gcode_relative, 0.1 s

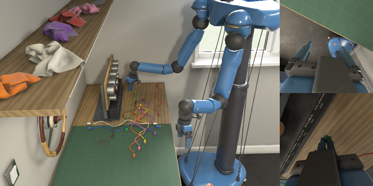R 553 -425 923, 15 -23 -96, -86 -51 -1, 11. L 440 386 981, 0 0 -100, 0 -100 0, 94. Base. Camera 968 1511 1958, -22 -85 -48, -96 26 -3

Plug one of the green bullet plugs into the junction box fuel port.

T1 G91 G1 X-1.5 Y-7.0 Z-1.6 A0.1 B0.1 C7.5 S0.0
